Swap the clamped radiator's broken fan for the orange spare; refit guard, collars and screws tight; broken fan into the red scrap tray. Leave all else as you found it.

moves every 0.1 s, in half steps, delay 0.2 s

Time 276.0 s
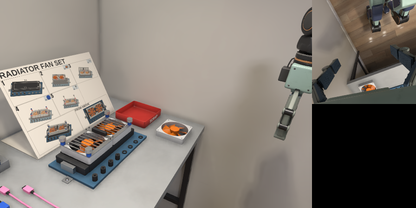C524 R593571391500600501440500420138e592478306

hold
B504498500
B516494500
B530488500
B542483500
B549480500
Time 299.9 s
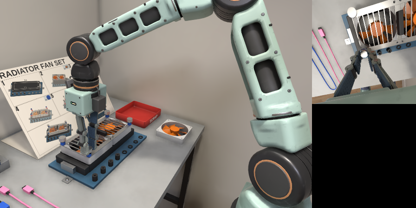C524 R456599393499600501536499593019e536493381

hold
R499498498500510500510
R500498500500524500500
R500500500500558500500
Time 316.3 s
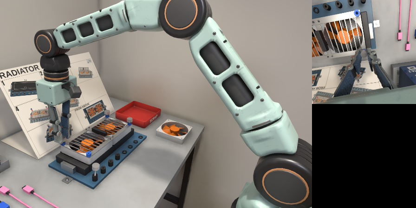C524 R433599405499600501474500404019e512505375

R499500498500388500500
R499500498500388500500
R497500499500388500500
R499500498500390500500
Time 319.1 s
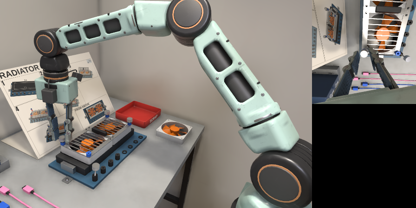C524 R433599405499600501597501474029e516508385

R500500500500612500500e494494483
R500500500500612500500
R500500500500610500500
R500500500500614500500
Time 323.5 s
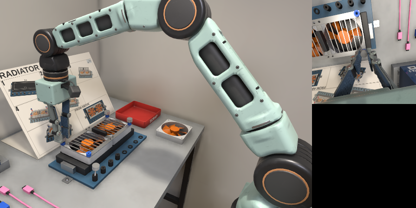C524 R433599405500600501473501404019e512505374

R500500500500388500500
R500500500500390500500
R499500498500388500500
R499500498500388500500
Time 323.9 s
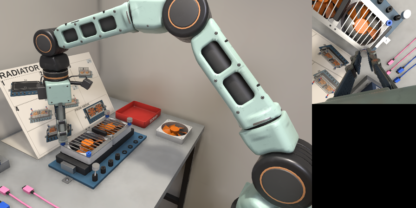C524 R433599405500600501555501417019e514506379

R499500498500388500500e509512531
R499500498500388500500
R500500500500390500500
R500500500499388498500
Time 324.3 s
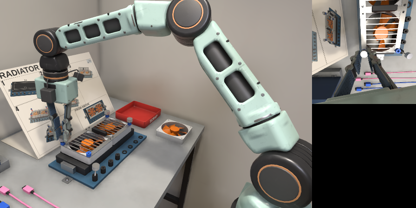C524 R433599405500600501599501487019e516508385

R500500500499386498500
R500500500500388500500
R500500500500390500500
R500500500499396498500
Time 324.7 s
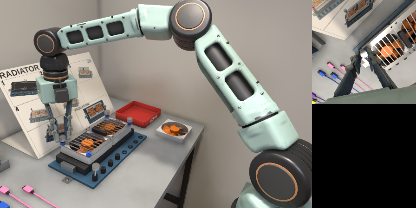C524 R433599405499600501575500567019e518511390

R500500500499436498500
R500500500500478500500
hold
hold
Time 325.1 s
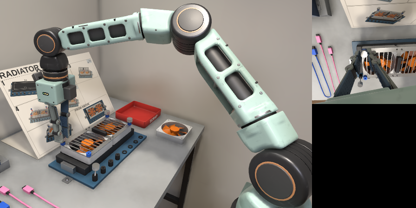C524 R433599405500600501524499597019e519514394

R500500500500508500510
R500500500500522500500
R500500500500558500500
R499500498500594500500
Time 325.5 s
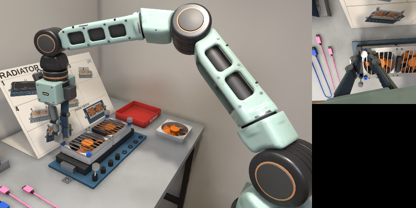C524 R433599405500600501528499596021e519513394

R499500498501610502500
R500500500501612502500
R501500502500612500500
R500500500498612501500e494492483
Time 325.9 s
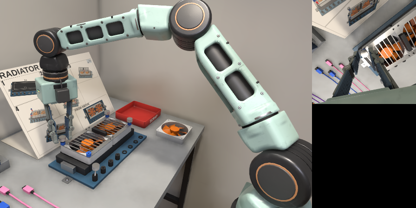C524 R433599405499600501583500556029e518511390

R500500500500612500500
R502500499500614500500
R499500498500612500500
R500498500500612500500
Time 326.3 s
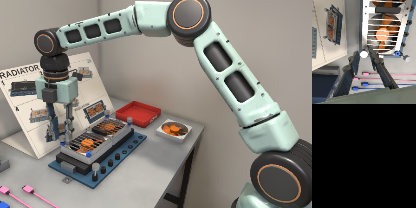C524 R433599405500600501597501474029e516508386

R500498500500612500500
R500500500500614500500
R500500500500612500500
R500500500500612500500
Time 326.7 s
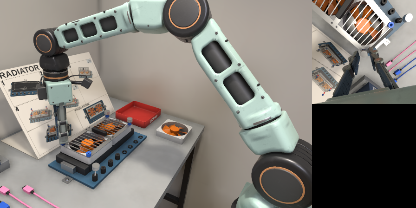C524 R433599405500600501543501410029e514506380

R500500500500610500500
R500500500500612500500
R500500500500612500500
R500500500500612500500
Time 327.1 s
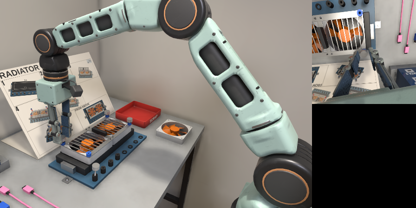C524 R433598405500600501460501408029e512505375

R500500500500612500500
R500500500500614500500
R500500500500614500500e494498483
R500500500500612500500
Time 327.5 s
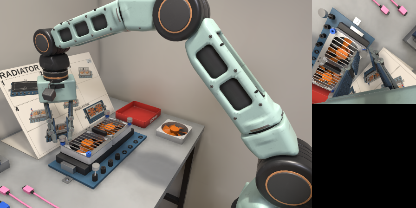C524 R433599405500600500405500470029e510505370

R501500502500612500500
R500500500500612500500
R500500500500612500500
R500500500500612500500
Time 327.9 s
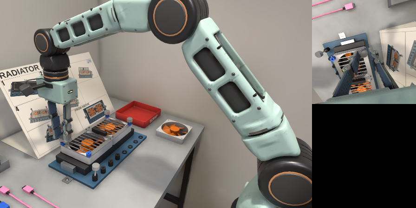C524 R433598405499600500415499553029e508504366

R500502500502612499500
R500502500502612499500
R499500498500612500500
R500500500500602500500
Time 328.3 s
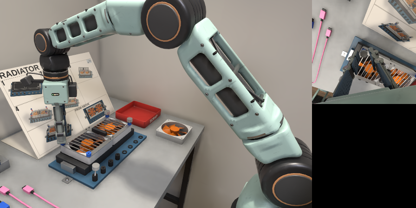C524 R433599405500600501484499599029e505505360

R500500500500564500500
hold
hold
hold
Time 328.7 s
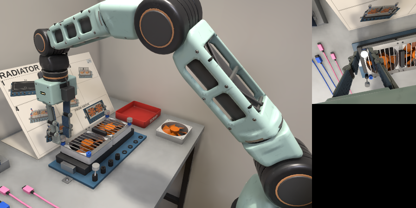C524 R433599404500600500543500590029e503506356

R500500500500492500483
R500500500500478500500
R500500500500442500500
R500500500500406500500
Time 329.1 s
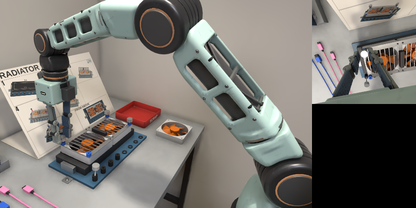C524 R433599404500600500539500592024e503506356

R500498500500390500500
R500498500500388500492
R500498500500390500500
R500498500500388500500
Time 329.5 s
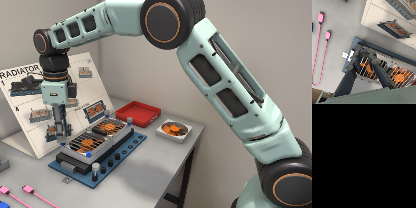C524 R433599405500600501470499595019e505505360

R500498500500388500500
R500498500500388500500
R500498500498388501500
R500498500498388501500
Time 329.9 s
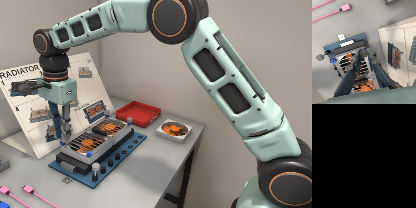C524 R433599405500600501409499540019e507504364

R500498500500386500500
R500498500500386500500
R500498500500388500500e511504530
R500498500499388498500
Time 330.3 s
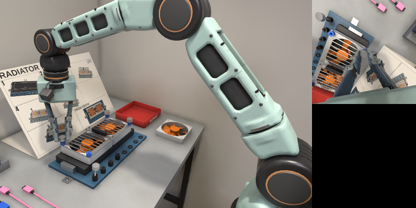C524 R433599405499600501410500457019e510504369

R500498500499388498500
R500498500500388500500
R500498500501388502500
R500498500500388500500
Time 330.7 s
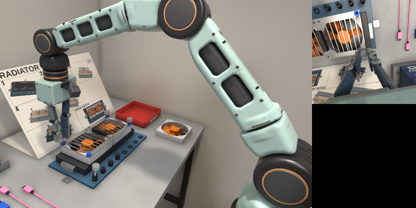C524 R433599405500600500473500404019e512505375

R500500500500388500500
R500500500500388500500
R500500500500388500500
R500500500500390500500
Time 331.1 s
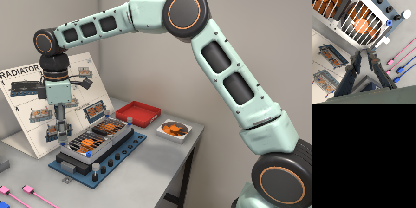C524 R433599405500600501556501417019e514506380

R500500500500390500500
R500500500500386500500
R500500500500388500500
R500500500500388500500
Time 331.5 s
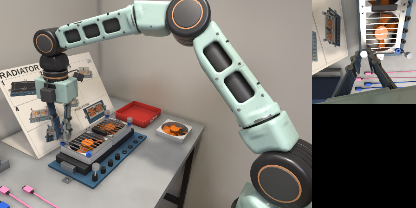C524 R433599405500600501599500487019e516508385

R500500500500388500500
R500500500500388500500e509518531
R500500500500388500500
R500500500500394500500
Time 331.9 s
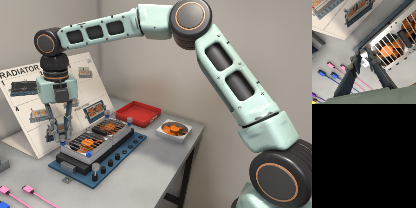C524 R433599405499600501575500566019e518510390

R500500500499436498500
R500500500499478498500
R500500500500496500500
hold
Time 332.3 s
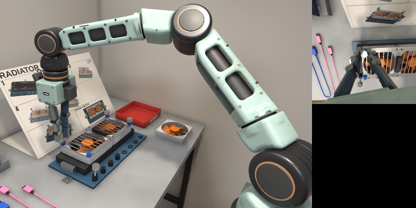C524 R433599405500600501523499597019e519514395

R500500500500502500510
R500500500500508500500
R500500500500522500500
R500500500500558500500
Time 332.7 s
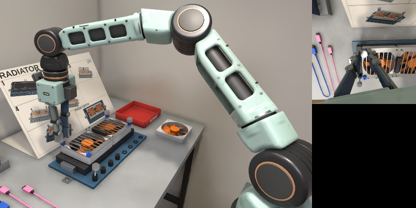C524 R433599405500600501524499597022e519514395

R499500498500594500500
R499498498500608500500
R500498500500612500500
R500500500501612502500
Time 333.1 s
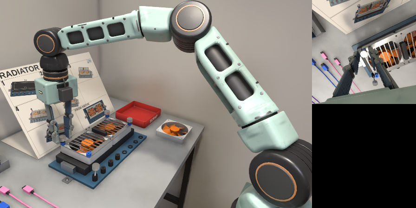C524 R433599405500600501569499572029e518512392

R500500500501612502500
R500500500500612500500
R500500500500612500500
R500500500500612500500
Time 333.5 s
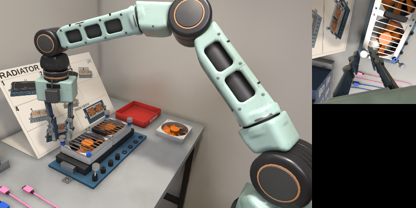C524 R433598405499600501600501496029e517508386

R500498500500614500500
R500500500500612500500e494494483
R500500500500610500500
R500500500500612500500
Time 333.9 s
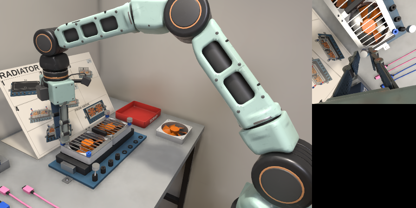C524 R433598405500600501562501421029e515506381

R498500501500612500500
R500500500500612500500
R500500500501614502500
R500500500501612502500
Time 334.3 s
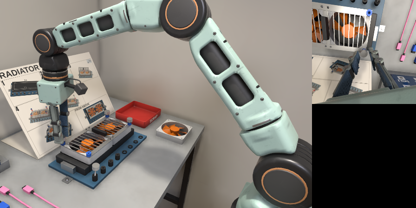C524 R433598405500600501481501402029e513505376

R502500499498610501500
R500500500498612501500
R500500500500612500500
R500500500500612500500
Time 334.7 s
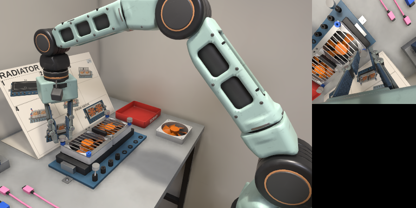C524 R433598405499600500413500450029e511504371

R500500500500612500500
R500500500500612500500
R500500500500614500500
R500500500500612500500
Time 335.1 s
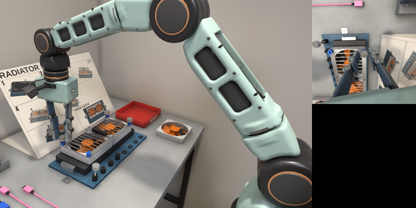C524 R433598405499600501406499533029e508504366

R500500500500612500500
R500500500500612500500
R500500500500612500500
R500500500500610500500
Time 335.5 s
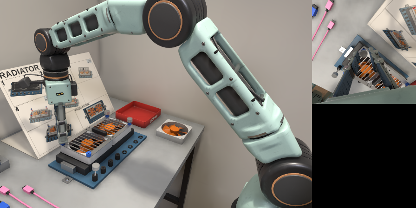C524 R433598405499600501463499593029e506505361

R500500500500602500500e493504486
R500500500500566500500
hold
hold
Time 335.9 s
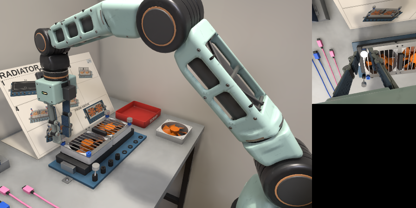C524 R433598405499600500539500592029e503506357

hold
R500500500500492500483
R500500500500478500500
R501500502502442499500
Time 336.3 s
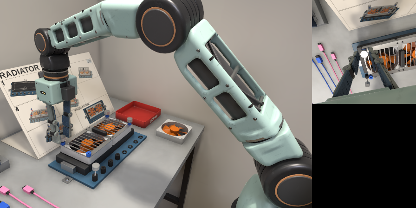C524 R433598404499600500542500591029e503506357

R500500500500406500500
R500500500500390500500
R500498500500388500492
R500498500500388500500
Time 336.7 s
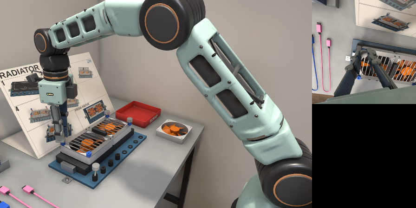C524 R433598405499600501491499600019e504505359

R500498500500390500500
R500498500500390500500
R500498500500386500500
R500498500500388500500
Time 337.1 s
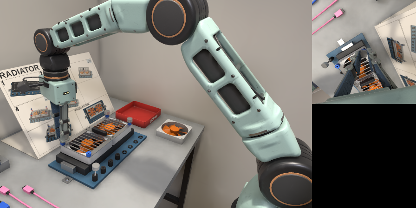C524 R433598405499600501419499559019e507504364

R500498500500388500500
R500498500500388500500
R500498500500388500500
R500498500500388500500
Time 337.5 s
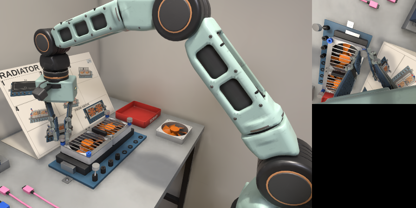C524 R433598405499600501403499477019e509504368

R500496500500390500500
R500496500502388499500
R500496500502386499500
R500496500500388500500
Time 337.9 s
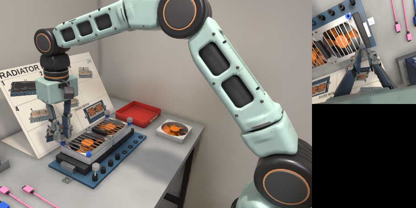C524 R433598405499600501454500411019e512504373

R500496500500388500500
R500496500502388499500
R500496500500388500500
R500496500500388500500e511510530
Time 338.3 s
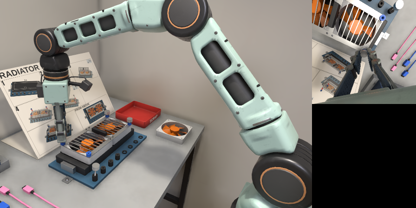C524 R433598405499600501537501407019e514505378

R500496500500386500500
R500496500500388500500
R500496500500388500500
R500494500500386500500
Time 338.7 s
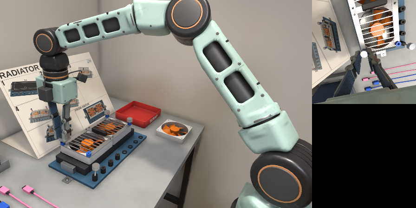C524 R433598405500600501594501467019e516507384

R500494500500386500500
R500494500500388500500
R500494500500388500500
R500494500500388500500
